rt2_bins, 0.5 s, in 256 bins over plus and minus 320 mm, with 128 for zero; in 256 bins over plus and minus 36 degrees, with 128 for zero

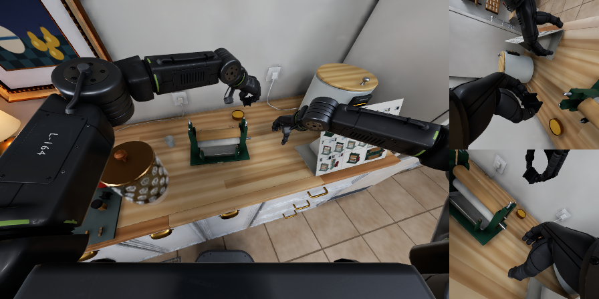R 534 -214 229, 0 1 -100, 97 24 0, 60, tips 12 3 105, 17 76 105, 3 76 106, -11 76 102, -22 75 92. L 645 -92 317, 51 5 -86, -9 100 1, 22, tips 13 -22 105, 20 -57 105, 6 -56 105, -8 -36 47, -19 -35 43. Base. Head 0 52. Camera 131 -3 658, 61 0 -79, 0 -100 0

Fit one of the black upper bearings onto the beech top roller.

0 128 128 128 128 128 128 65 128 128 128 128 128 128 128 128 128 128 128 128 128 128 128 128 127 103 129 128 128 232 128 128 128 128 128 128 128 128 128 128 128 128 128 128 128 128 128 128 128 128
